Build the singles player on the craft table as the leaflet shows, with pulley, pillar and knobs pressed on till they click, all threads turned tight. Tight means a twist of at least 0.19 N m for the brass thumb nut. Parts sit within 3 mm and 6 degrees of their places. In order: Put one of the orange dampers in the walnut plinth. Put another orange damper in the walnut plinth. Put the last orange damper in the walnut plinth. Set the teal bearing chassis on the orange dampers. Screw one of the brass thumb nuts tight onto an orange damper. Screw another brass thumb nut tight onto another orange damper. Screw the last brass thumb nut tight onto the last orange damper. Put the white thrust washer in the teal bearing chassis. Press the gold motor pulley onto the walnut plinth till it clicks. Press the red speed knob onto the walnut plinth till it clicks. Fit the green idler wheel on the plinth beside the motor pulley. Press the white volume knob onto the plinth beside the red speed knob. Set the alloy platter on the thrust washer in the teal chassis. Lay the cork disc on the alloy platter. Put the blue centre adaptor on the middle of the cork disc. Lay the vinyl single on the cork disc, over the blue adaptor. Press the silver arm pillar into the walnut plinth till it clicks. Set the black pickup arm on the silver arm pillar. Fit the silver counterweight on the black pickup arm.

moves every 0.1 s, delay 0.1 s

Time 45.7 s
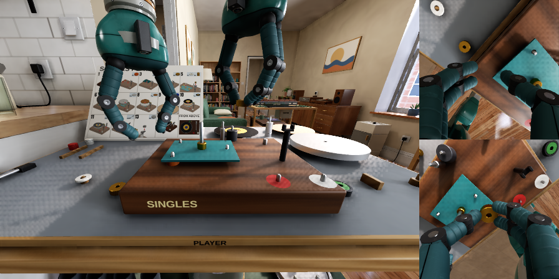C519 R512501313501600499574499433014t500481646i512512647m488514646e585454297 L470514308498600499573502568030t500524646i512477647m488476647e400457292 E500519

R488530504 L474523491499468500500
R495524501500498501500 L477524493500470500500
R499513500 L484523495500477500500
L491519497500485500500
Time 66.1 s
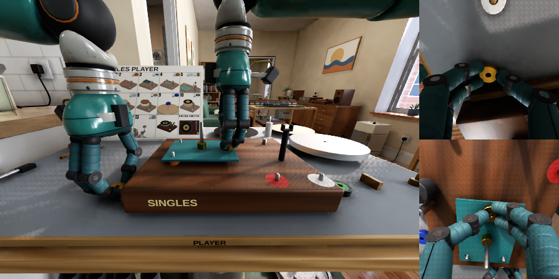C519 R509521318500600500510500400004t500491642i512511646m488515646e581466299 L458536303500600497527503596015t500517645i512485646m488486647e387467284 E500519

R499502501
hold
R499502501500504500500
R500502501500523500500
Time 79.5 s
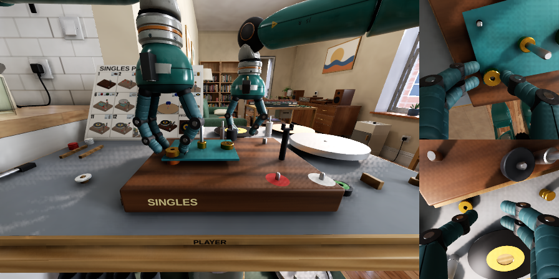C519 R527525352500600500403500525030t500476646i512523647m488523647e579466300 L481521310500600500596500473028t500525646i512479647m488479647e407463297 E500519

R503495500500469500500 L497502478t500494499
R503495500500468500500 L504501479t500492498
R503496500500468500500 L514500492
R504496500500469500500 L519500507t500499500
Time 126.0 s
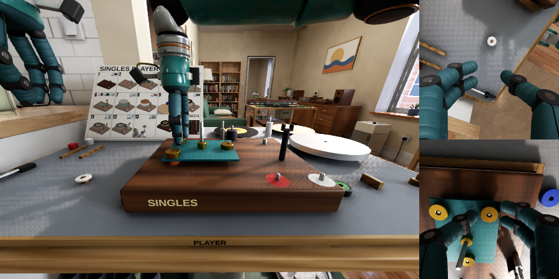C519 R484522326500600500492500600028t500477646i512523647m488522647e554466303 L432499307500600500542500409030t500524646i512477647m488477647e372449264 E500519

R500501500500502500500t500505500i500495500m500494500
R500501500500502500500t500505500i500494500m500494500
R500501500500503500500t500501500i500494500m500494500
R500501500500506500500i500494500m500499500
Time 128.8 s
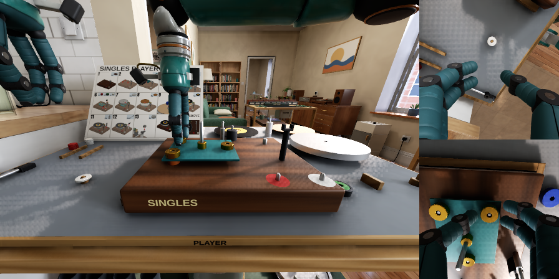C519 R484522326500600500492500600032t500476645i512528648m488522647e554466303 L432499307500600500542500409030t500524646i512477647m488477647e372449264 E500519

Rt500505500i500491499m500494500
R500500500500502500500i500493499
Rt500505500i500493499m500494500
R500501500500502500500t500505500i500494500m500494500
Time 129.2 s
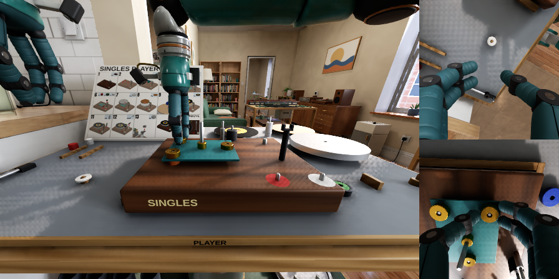C519 R484522326500600500493500600020t500481645i512519647m488518647e554466303 L432499307500600500542500409030t500524646i512477647m488477647e372449264 E500519

R500501500500502500500t500505500i500495500m500497500
R500501500500502500500t500499500i500495500m500499499
R499501500500514500500t500499500i500494500
R499502501500535500500
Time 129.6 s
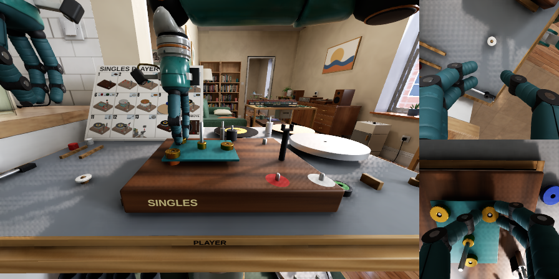C519 R484522326500600500498500600017t500482646i512514647m488517647e554466303 L432499307500600500542500409030t500524646i512477647m488477647e372449264 E500519

R499501500500550500500t500511496i500494497m500492497
R499500500499555500500t500528487i500484492m500479492
R500500500499543499500t500536479i500478487m500471486
R501500499500521499500t500535478i500478488m500465482
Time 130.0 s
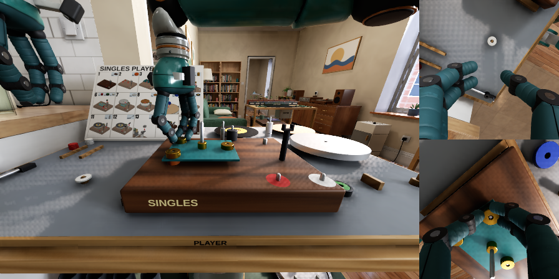C519 R483522327499600500563500578006t500488643i512505643m488519647e553466303 L432499307500600500542500409030t500524646i512477647m488477647e372449264 E500519

Rt500529479i500484490
Rt500530479i500485492m500463481
R501503500t500531478i500486492
R501503500499499500500t500527481i500489494m500468484
R501502500499498500500t500513493i500503501m500482493
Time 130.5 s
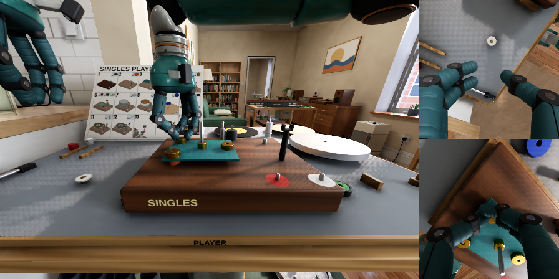C519 R483521326500600500571500570000t500492642i512496640m488516646e553466303 L432499307500600500542500409030t500524646i512477647m488477647e372449264 E500519

R501501500500497500500t500493502i500519506m500498499
R501500500500496500500t500486503i500524506m500505500
R501500499500489500500t500484503m500506500
R501501500500478500500t500486503i500519505m500507501
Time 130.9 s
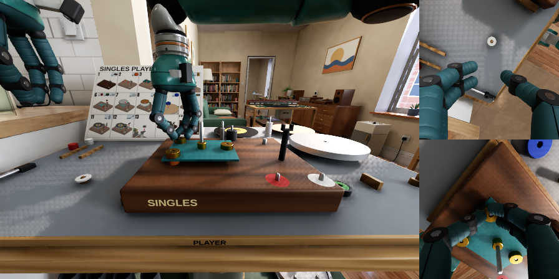C519 R483521326500600500565500576016t500481645i512510643m488519646e553466303 L432499307500600500542500409030t500524646i512477647m488477647e372449264 E500519

R502502501500470500500t500495501i500517504m500503501
R502503501500468500500t500500501i500516504
R501501500500475500500t500502500i500503501m500499500
R500499500500487500500i500497500
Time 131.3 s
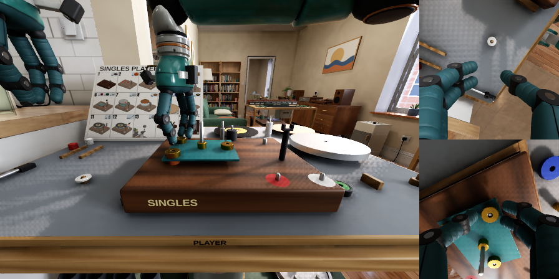C519 R483521326500600500529500596030t500477646i512526647m488522647e553466303 L432499307500600500542500409030t500524646i512477647m488477647e372449264 E500519

Ri500495499
hold
hold
R501501499500501500500t500506500i500495500m500495500
R502502499500502500500
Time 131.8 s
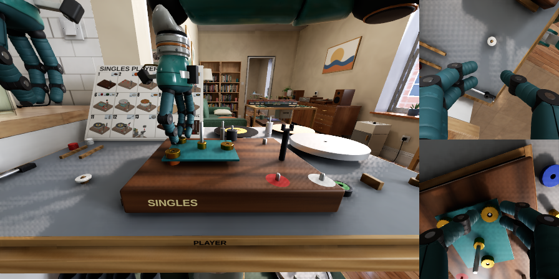C519 R483521326500600500526500596027t500478646i512522647m488521647e554466303 L432499307500600500542500409030t500524646i512477647m488477647e372449264 E500519

R501502499500503500500t500506500i500495500m500495500
R500502500500503500500t500501500i500495500m500495500
R500502500500502500500i500495500m500495500
R500501500500505500500t500510496i500494498m500493498
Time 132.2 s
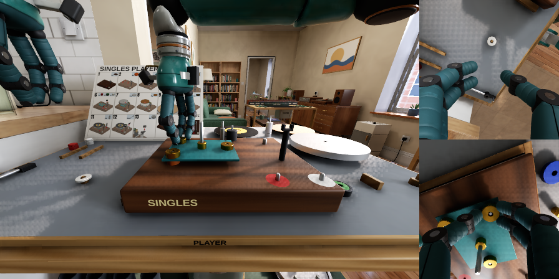C519 R484522326500600500530500596017t500482646i512517647m488517647e554466303 L432499307500600500542500409030t500524646i512477647m488477647e372449264 E500519

R500501500500522500500t500528486i500482492m500481491
R499501500499536500500t500541473i500471484m500470483
R500501500499527500500t500542470i500469482m500466480
R500503499500511500500t500534475m500469482
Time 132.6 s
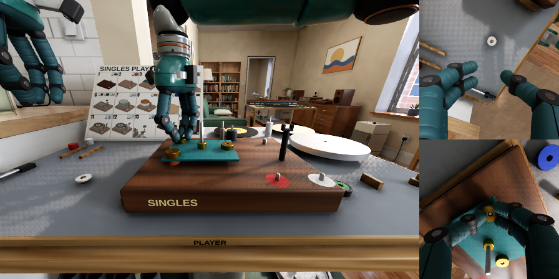C519 R484521326500600500556500583005t500490643i512512645m488514646e554466303 L432499307500600500542500409030t500524646i512477647m488477647e372449264 E500519

Rt500534474i500471483
hold
R500503499499502500500
R500503499499508500500
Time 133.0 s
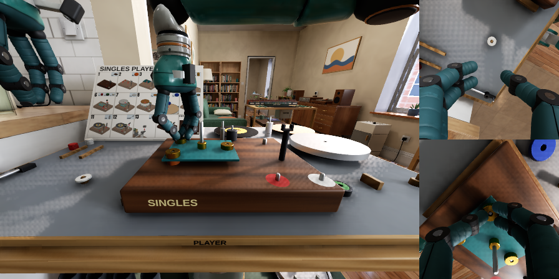C519 R484521326500600501563500578005t500490643i512512645m488514646e554466303 L432499307500600500542500409030t500524646i512477647m488477647e372449264 E500519

R500503499499514499500
R500503499500511499500
R500503499500505500500
hold
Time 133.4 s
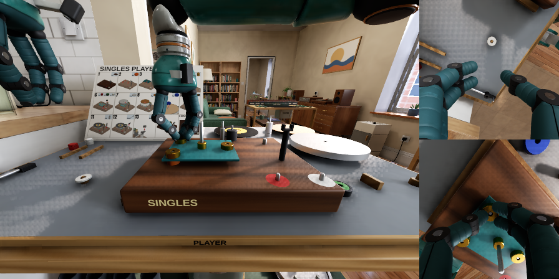C519 R484521326500600501573499569005t500491643i512512645m488514646e554466303 L432499307500600500542500409030t500524646i512477647m488477647e372449264 E500519

hold
L502505500i500501500
L504512501500501500500
L506528502500502500500
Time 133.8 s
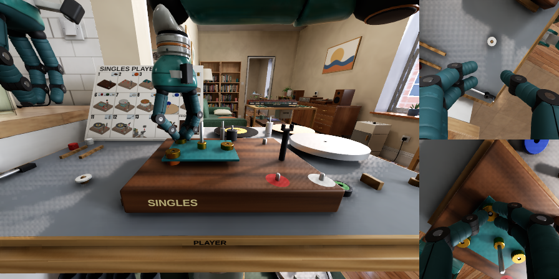C519 R484521326500600501573500569005t500491643i512512645m488514646e554466303 L432500307500600500542500409030t500524646i512477647m488477647e372450264 E500519

L508542502500502500500
L509547501500502500500
L508542501500502500500e504515509
L506533502
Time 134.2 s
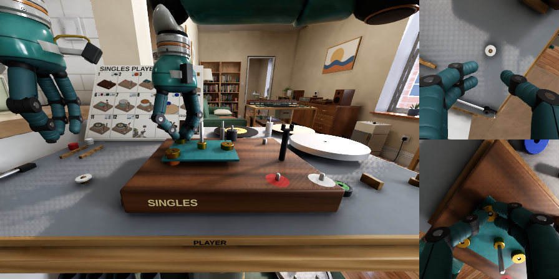C519 R484521326500600501573500569005t500491643i512512645m488514646e554466303 L436518308500600500539500408030t500524646i512478647m488477647e373458268 E500519

L505524501500501500500
L503513500
hold
hold
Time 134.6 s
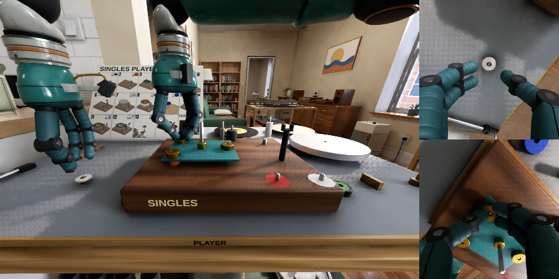C519 R484521326500600501573500569005t500491643i512512645m488514646e554466303 L438527308500600500538500407030t500524646i512478647m488477647e374461270 E500519

L500509500
L501517500
L501519500
L500515500
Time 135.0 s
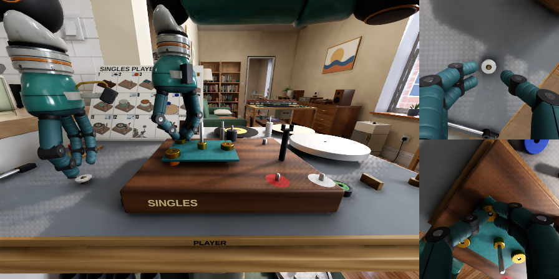C519 R484521326500600501573500569005t500491643i512512645m488514646e554466303 L438530308500600500538500407030t500524646i512478647m488477647e374463270 E500519

L500512500
L500509500
L500506500
L500502500
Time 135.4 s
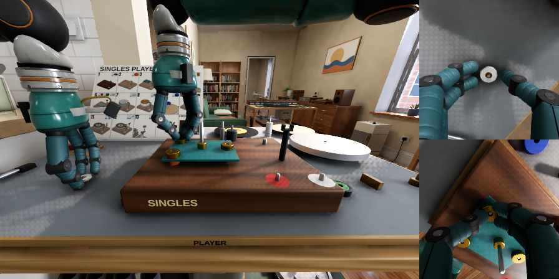C519 R484521326500600501573500569005t500491643i512512645m488514646e554466303 L438536308500600500538500407030t500524646i512478647m488477647e374465271 E500519

hold
hold
L500501500
L500502500
Li500499500
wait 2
L500500500500501500500t500495500i500504500m500505500
L500499500
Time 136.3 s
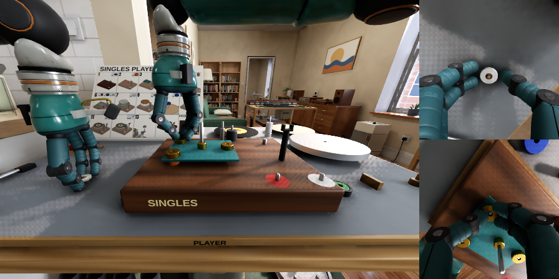C519 R484521326500600501573500569005t500491643i512512645m488514646e554466303 L438536308500600500538500407029t500524646i512478646m488477646e374465271 E500519

Lt500495500i500505500
L500499500500499500500t500495500i500505500m500505500
L500500500t500495500i500504500m500505500
Lt500495500i500505500m500505500
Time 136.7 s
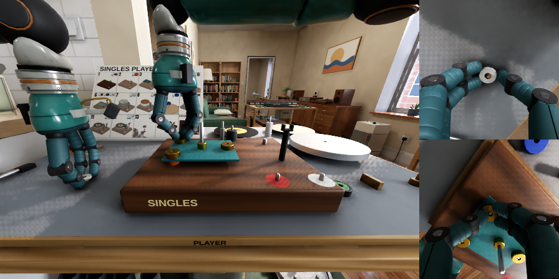C519 R484521326500600501573500569005t500491643i512512645m488514646e554466303 L438536308500600500538500407017t500518646i512483646m488483647e374465271 E500519

Lt500500499i500502500m500501500
Lt500496498i500502499m500502499
Rt500533475 Lt500493497i500504498m500504498
Rt500524484i500480489m500477488 Lt500490497i500506498m500506498
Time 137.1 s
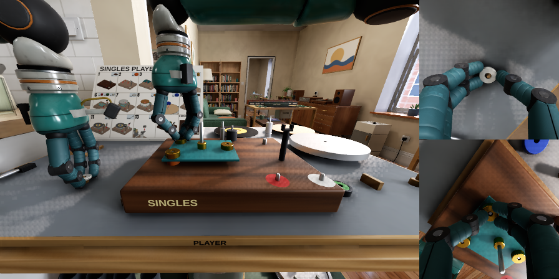C519 R484521326500600501573500569005t500491643i512512645m488514646e554466303 L438536308500600500538500407015t500517645i512485647m488484647e374465271 E500519

R500502499t500504497i500497498m500495497 Lm500506498
Rt500488502i500509501m500508500
R500501499t500484503i500512502m500510501
R500498499t500482504i500513502m500511502
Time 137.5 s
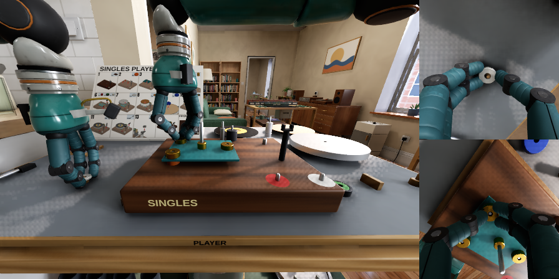C519 R484521326500600501573500568010t500488642i512515645m488516645e554466303 L438536308500600500538500407014t500516645i512485646m488485646e374465271 E500519

R500495500i500507501m500506501 Li500506498m500506498
R501488500t500498500i500502500m500501500
R503481499t500502500i500499500 L501499501
R512471497 L505491501
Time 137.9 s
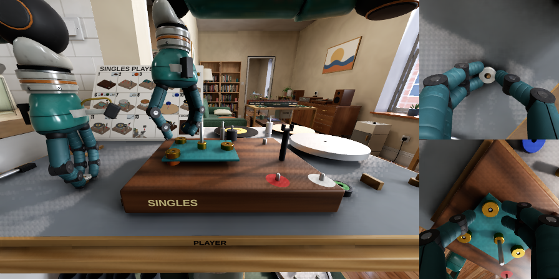C519 R484518326500600500574500568033t500474646i512524647m488524647e554465303 L438536308500600500538500407014t500516645i512485646m488485646e374465271 E500519

R524465493 L512482502
R537469490 L525477503
R546479487 L537476504e524495527
R551488486 L543475505
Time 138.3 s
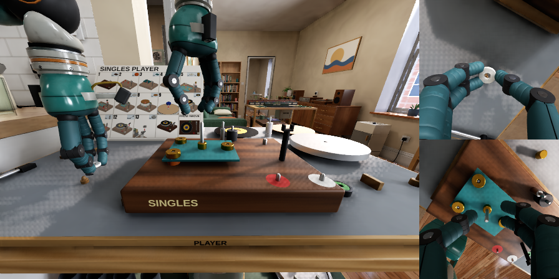C519 R498504321499600501574500568030t500476646i512523647m488523646e569457302 L448527309500600500538500408013t500516645i512485646m488485646e381463278 E500519

R553493486 L545475505
R552495485 L546474505
R552497485499500499500 L546474505
R552497485 L546475505
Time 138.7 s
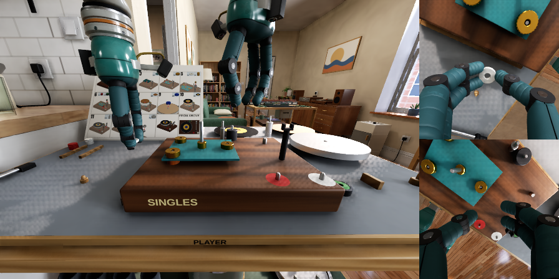C519 R518501315499600501574500568030t500476646i512523647m488523646e586457297 L465517311500600500538500408013t500516645i512485646m488485646e392462288 E500519

R550497485 L544476505
R546497487 L540478504
R540497489 L534481504e533487512
R531498491 L527486503
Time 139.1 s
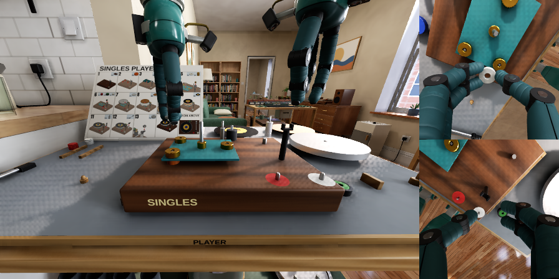C519 R539500309500600500574500568030t500476646i512523647m488523646e605456286 L484507313500600500538500408013t500516645i512485646m488485646e409458297 E500519

R522498493 L519489502
R511499497 L510495501
hold
hold
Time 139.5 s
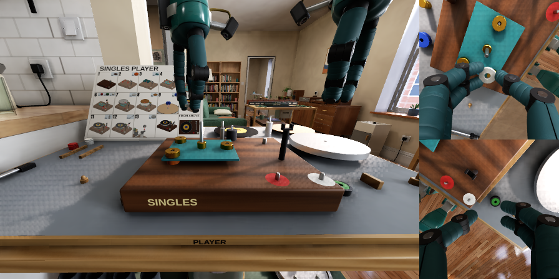C519 R547499307500600500574500568030t500476646i512523647m488523646e614455278 L491503314500600500538500408013t500516645i512485646m488485646e418454300 E500519

hold
L505505503
L510510506
L509512506
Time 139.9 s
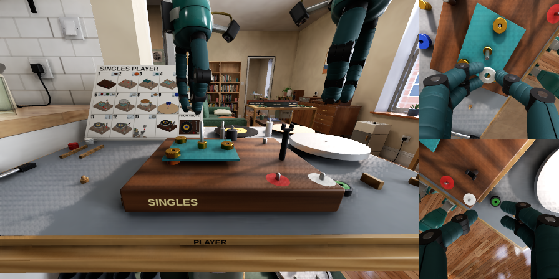C519 R547499307500600500574500568030t500476646i512523647m488523646e614455279 L492504315500600500538500408013t500516645i512485646m488485646e419455300 E500519

L506511504
L503510502
L501509501
L500507500
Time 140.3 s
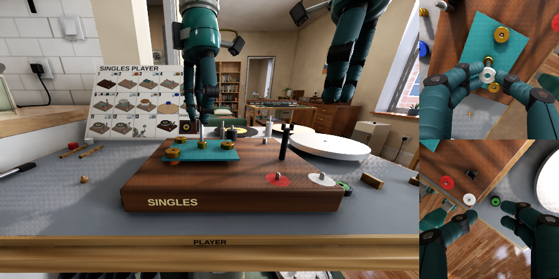C519 R547499307500600500574500568030t500476646i512523647m488523646e614455279 L494509316500600500538500408013t500515645i512485646m488485646e422458301 E500519

L500506499
hold
hold
hold
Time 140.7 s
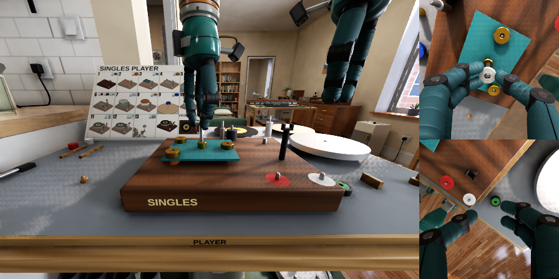C519 R547499307500600500574500568030t500476646i512523647m488523646e614455279 L494511316500600500538500408013t500516645i512485646m488485646e422459301 E500519

L500509500
L500517500
L500518501
L499515500
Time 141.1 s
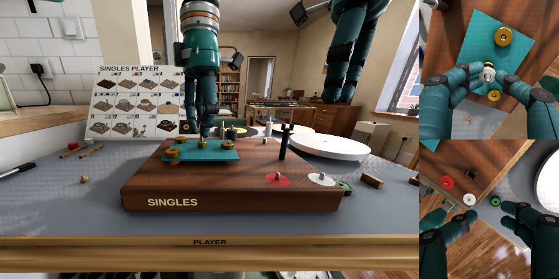C519 R547499307500600500574500568030t500476646i512523647m488523646e614455279 L494516316500600500538500408013t500516645i512485646m488485646e422461301 E500519

L499512500
L500509500
L500505500
hold
